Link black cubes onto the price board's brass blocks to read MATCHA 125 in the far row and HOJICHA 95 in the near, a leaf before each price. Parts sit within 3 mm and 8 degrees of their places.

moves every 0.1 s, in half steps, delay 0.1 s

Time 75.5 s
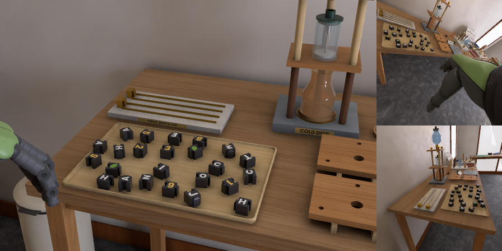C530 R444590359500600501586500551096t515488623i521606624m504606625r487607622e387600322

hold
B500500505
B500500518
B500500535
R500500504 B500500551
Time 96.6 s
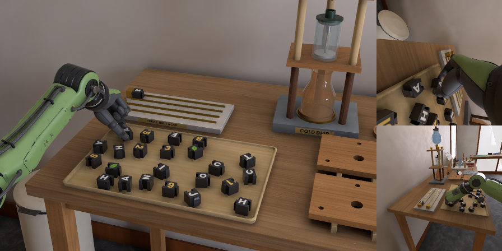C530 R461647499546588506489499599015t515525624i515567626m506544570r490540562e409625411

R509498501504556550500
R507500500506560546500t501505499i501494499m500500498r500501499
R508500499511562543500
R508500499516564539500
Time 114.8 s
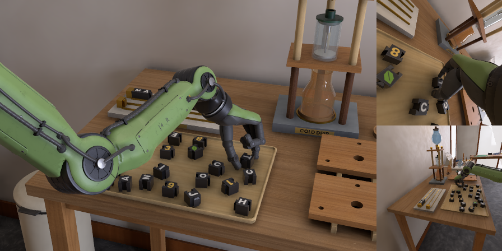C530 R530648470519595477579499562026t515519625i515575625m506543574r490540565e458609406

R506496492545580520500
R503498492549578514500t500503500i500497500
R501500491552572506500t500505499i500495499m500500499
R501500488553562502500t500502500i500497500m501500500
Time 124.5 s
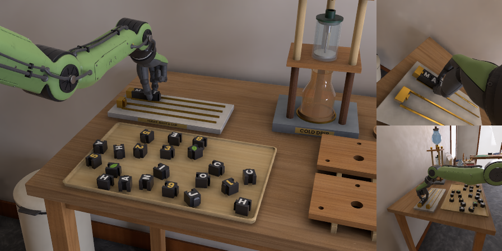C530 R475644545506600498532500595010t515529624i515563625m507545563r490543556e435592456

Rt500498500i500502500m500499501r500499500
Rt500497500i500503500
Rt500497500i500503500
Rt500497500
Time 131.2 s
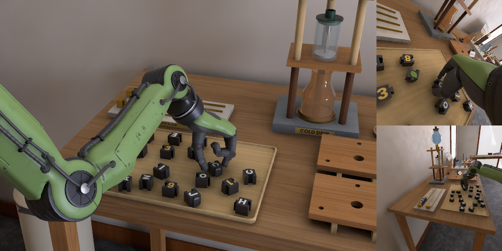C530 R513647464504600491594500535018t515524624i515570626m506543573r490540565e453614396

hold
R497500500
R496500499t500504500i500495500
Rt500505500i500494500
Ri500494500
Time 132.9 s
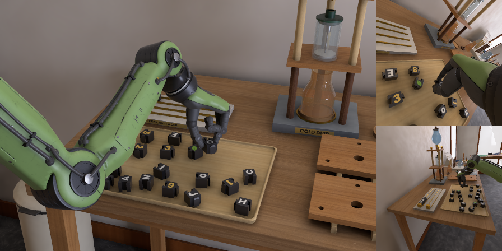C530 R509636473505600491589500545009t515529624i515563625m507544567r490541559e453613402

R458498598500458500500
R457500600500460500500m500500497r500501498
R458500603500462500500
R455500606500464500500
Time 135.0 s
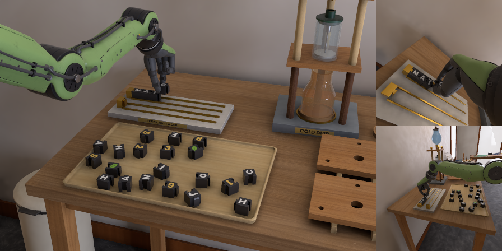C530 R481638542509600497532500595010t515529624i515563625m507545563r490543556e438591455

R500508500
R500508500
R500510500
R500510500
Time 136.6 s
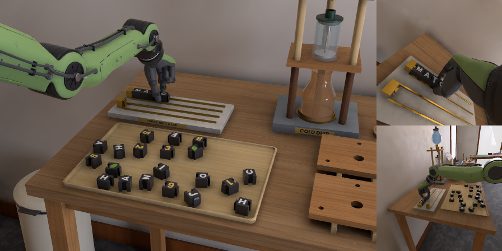C530 R481644543509600497532500595013t514527624i516564625m507545563r490543556e438591455

Ri500505500m500499504r500499503
Rt501498500m500498507r500499505
Ri499502500m499499509r500499505
Rt501500500r500499505
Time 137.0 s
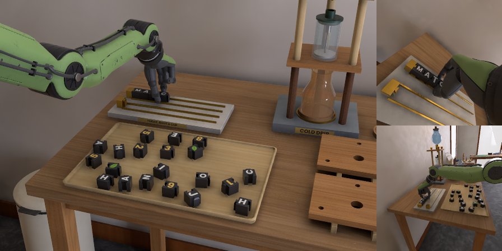C530 R481644543509600497532500595018t514524624i516569625m507543568r490542560e438591455

Rm500501504r500499505
Rm500500502r500499504
Rm500500502
hold
R501482498
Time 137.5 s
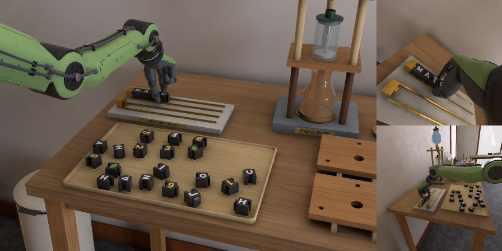C530 R481644543509600497532500595018t515524624i515570625m506543573r490541565e438591455

R501460496t500498500i500502500
R512456469500506500500t500496500i500504500
R527466433500514500500
R535480407500522500500
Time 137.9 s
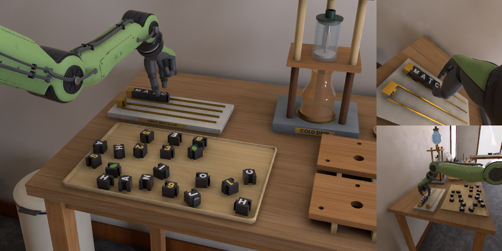C530 R482638540510599497533500594020t515522624i515572625m506543574r490541565e438594453

R541492396500526500500
R542500392498528499500
R542502392497530500500
R542500395497532500500
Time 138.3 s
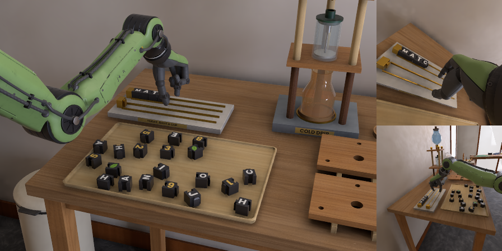C530 R490635519509599496550499587024t515520624i515574625m506543574r490541565e440606438

R542500397498532499500
R542500397498534499500
R541500396500536500500
R540500401500538500500
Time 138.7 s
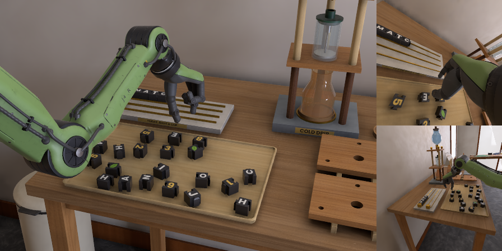C530 R498635496508599493569500572024t515520624i515574625m506543574r490541565e445613421

R540502401497540500500
R541500403497542500500
R538500404498544499500
R537500405498546499500
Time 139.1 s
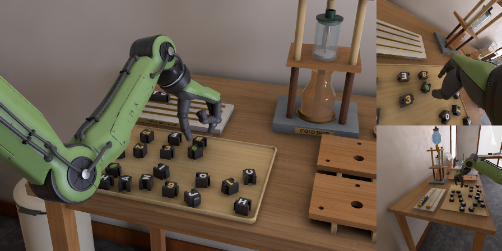C530 R507635475505599491587500549024t515520624i515574625m506543574r490541565e451613406

R537500408497548500500
R535500414497550500500
R533500417498552499500
R532498419498556499500
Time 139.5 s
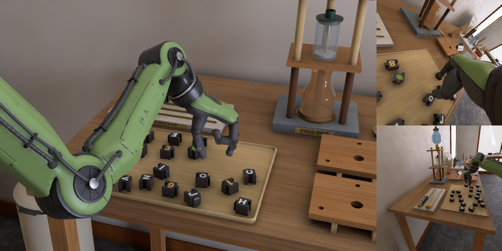C530 R514635455501599489599500515024t515520624i515574625m506543574r490541565e458610393

R531498424498558499500
R528506431498556499500
R525516442497550500500
R519522454497540500500
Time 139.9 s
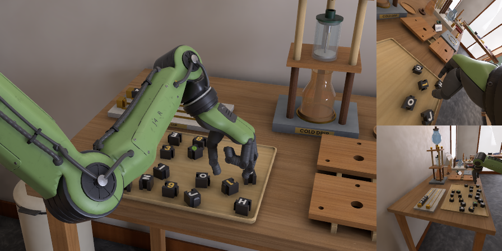C530 R520636439497599490596500474024t515520624i515574625m506543574r490541565e463606387

R512526467500526500500
R506520477498514499500
hold
R501500498
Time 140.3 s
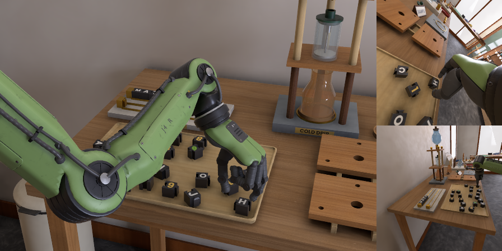C530 R523641432494599490588500453024t515520624i515574625m506543574r490541565e464605386

R500500500500500500500
hold
R502510501500496500500
R506522499500492500500
R506526499500490500500
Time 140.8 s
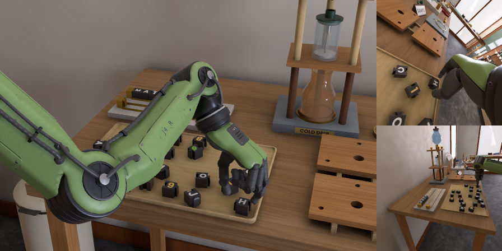C530 R524643432495599490589500455024t515520624i515574625m506543574r490541565e463605386

R503524500500490500500t500502500i500498500
R500516500t500506500i500495500
Ri500495500
Ri500495500
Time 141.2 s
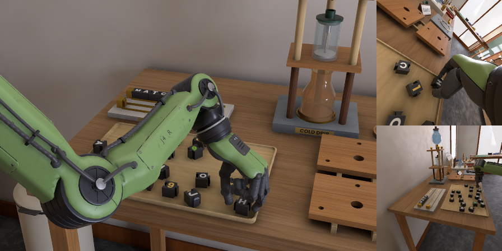C530 R524647431495599489591500459020t515523624i515572626m506543574r490541565e462606385

R499502502t500504500i500494500
R499502502500498500500i500494500
Rt500504500i500494500
Rt500502500i500497499
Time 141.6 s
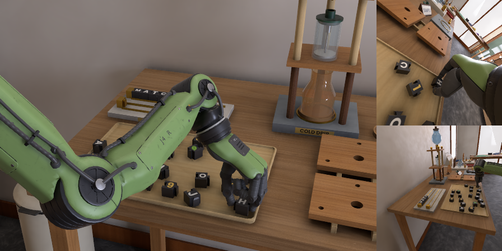C530 R524647431495599489592500460014t515526624i515567626m506543574r490541565e462606385

Rt501504499i501495498m500500498r500500498
R500486500500508500500t501506498i501493498m500500497r500500497
R500466500500514500500t501507499
R491460516500498500500t500506499i500494499m500500497r500500497
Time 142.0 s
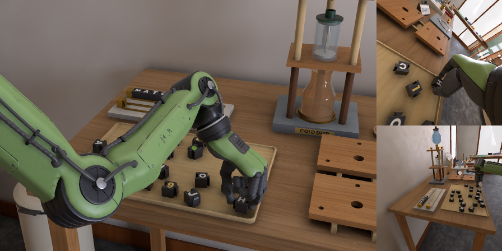C530 R524645431495599489590500457013t515527624i515565625m506543572r490541563e462606385

R477466535500472500500
R465480551500452500500
R459494559500442500500
R455500569500440500500
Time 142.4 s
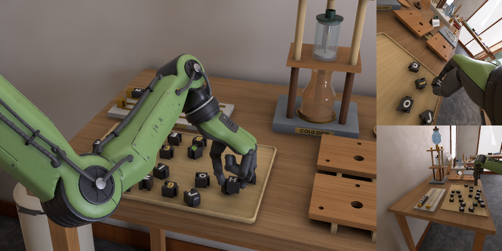C530 R519639439497599489598500479013t515527625i515565626m506544570r490541561e462606386

R453500572500440500500
R449500577500442500500
R448502578502446501500
R455510571503454500500
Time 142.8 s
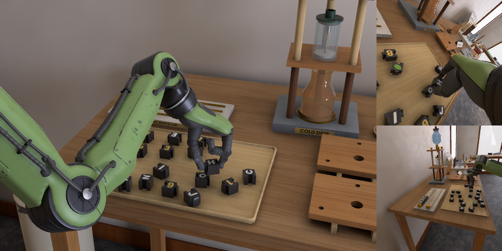C530 R509639455503599488597500523013t515527625i515565626m506544570r490541561e455612389

R466524554501464498500
R478536531500476500500
R491538513500486500500
R498528503495484496500
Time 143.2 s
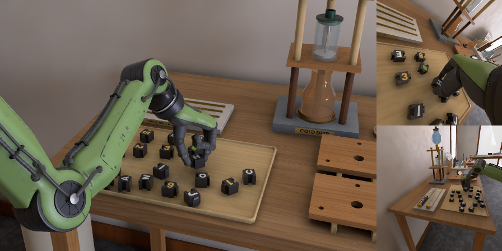C530 R503644464506599489589500546013t515527625i515565626m506544569r490541561e449616393

R496514502487472493500
R495504504481458486500
R493502503479448482500
R493504503479446478500
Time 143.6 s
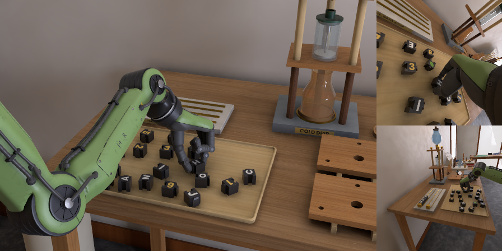C530 R503647465517597482575500566013t515527624i515565626m506544569r490541561e447617393

R494504501480448476500
R494504498483454475500
R494504498488462479500t500505499i501495499m500500499
R496504499493476485500t500502500i500498500
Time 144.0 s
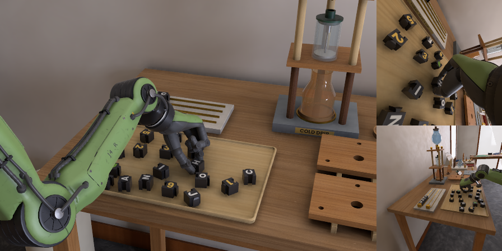C530 R503647464540589479546500589013t515527624i515565626m506544569r490541561e444619388

R499502502496490495500t500499500i500501500m500500501
R500502500498498499500t500498500i500502500m500500501
Rt500497500i500503500
R500500500t500496500i500504500
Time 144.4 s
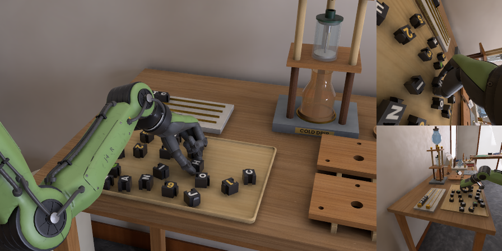C530 R502648464546587480539500592015t514525625i515567626m506544570r490541561e443619386

Ri500504500m500500501r500500502
Rm500500502r500500503
Rt501500500r500500504
Rm500500502
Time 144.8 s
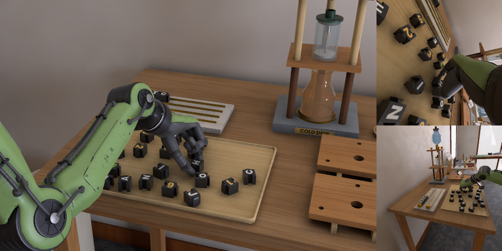C530 R503648465546587480539500592021t514522625i515571626m506543571r490541563e443619386

Rm500500502
R502498501506516509500t500496500i500504500m500500502r500500501
R506496502512536521500m500500502
R509496501520558530500
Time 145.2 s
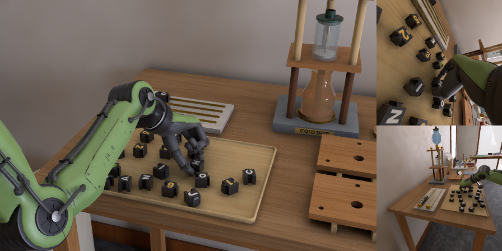C530 R503647465540589479547499588023t515521625i515573626m506543573r490541565e443619387

R510496500529576536500
R510496497537584534500
R507496493543588529500t500502500i500497500
R504498491549584521500
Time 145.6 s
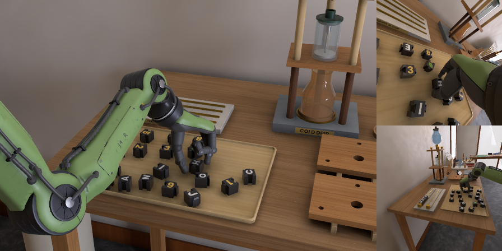C530 R503647465507599489587499549026t515518625i515575626m506543574r490541566e447617393

R503498490554576514500
R501500491551560508500
R500500493548542502500
R499500494532524501500
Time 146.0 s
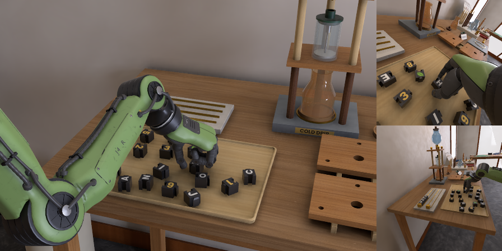C530 R503647464500597526600500501023t515520625i515573626m506543574r490541566e447617387

R500500497514510501500
hold
R499500502
hold
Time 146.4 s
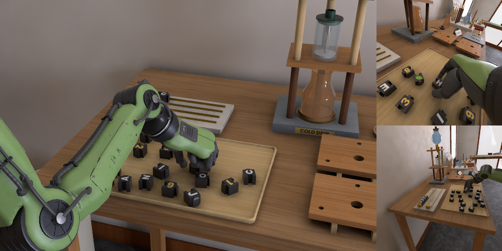C530 R503647464502593536600500493023t515520625i515573626m506543574r490541566e446616382

hold
R500500500t500502500i500497500
Rt500505500i500493500
Rt500505500
Rt500505500i500493500
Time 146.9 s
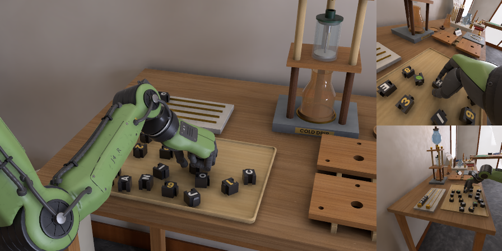C530 R503647464502593536600500493018t515523625i515569626m506543574r490541566e446616382

Rt500505500i500493500
Rt500505500i500493500
Rt500503499i500496499
Rt501505499i501494498m500500498r500500498
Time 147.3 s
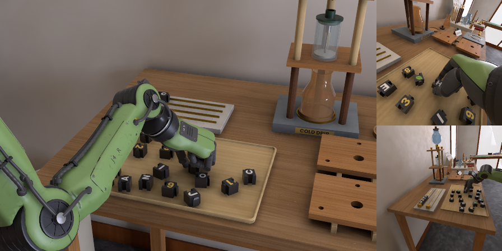C530 R503647464502593536600500493012t515526625i515564627m506543574r490541566e446616382

Ri501495498m500500497r500500497
R500500503486490499500t501508498i501493498
R501500506466474500500m500500497r500500497
R500500510454458496500
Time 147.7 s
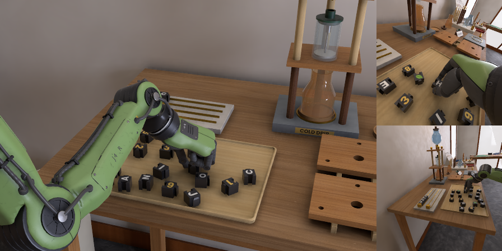C530 R503647464501596529600500499012t515527625i515563626m507544572r490541563e447617383

R500500510449444492500t500507499m500500497
R497502508452434488500
R495502506457430484500
R495504504466436483500
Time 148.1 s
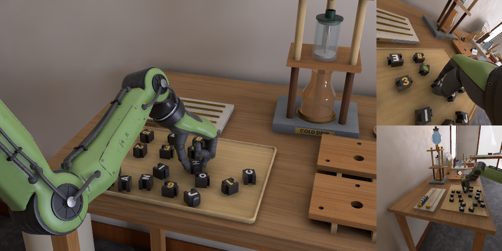C530 R503647465503600494591499541011t515527625i515563626m507544569r490541561e448617392

R495504504475448484500t500506499i501494499
R496502502484466488500t500503500i500497500
Rt500499500i500501500
R500502500498496499500t500498500i500502500
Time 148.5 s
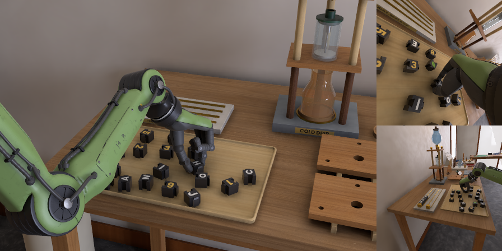C530 R503647465518597481573500568012t515527625i515563626m507544568r490541561e446617393

Rt500497499i500503499
Rt500496500i499504500
Rt500497500i499505500m500500501r500500501
Rt501500500i500504500m500500502r500500503
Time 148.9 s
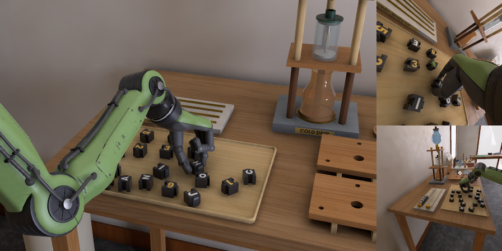C530 R503648465518596481573500568017t515523625i515567626m507544568r490541561e446618393

Rt500502500i500501500m500499503r500500504
R500498503505508504500t500501500i500501500m500499503
R499496504510520507500m500500502
R499496504513526509500m500500502r500500501
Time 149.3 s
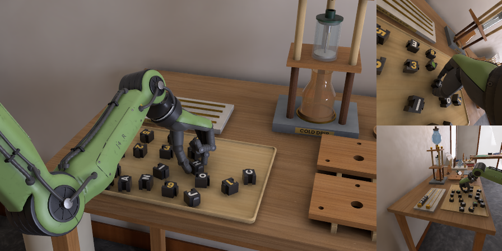C530 R503647465516597482576500565017t515524625i515569626m507543572r490541565e446617393

R499496504513526509500
R499496502510518507500m499501502
hold
R500500500500502500500
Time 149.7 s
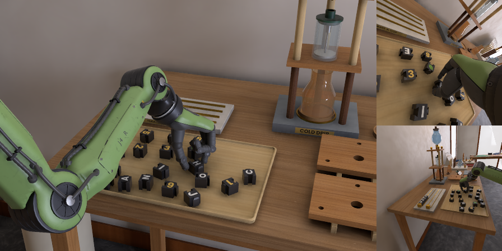C530 R502647466507599488585500553018t515524625i515570626m506543573r490541566e447617394

hold
hold
R498500499
R496500495500502500500t500503500i500496500
R497500493t500506500i500493500
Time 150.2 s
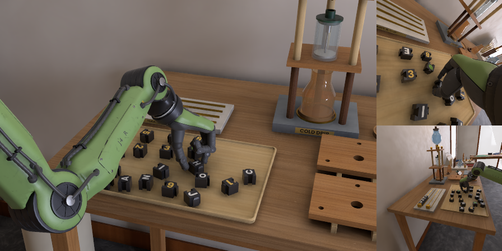C530 R502647466507599488585500552018t515524625i515570626m506544574r490541566e447617394

Ri500493500
Rt500506500i501492500
Rt500502499i500496499
Rt501508498i502490497m500500499r500500499
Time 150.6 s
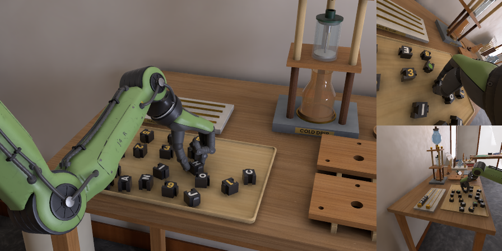C530 R502647465507599488586500552011t515528625i515564627m506544574r490541566e447617393

Rt501514496i502485495m500500497r500500497
Rt502518494i503484494
R500498500m500500497r500500497
R499482502500502500500i503484495m500500497r500500497
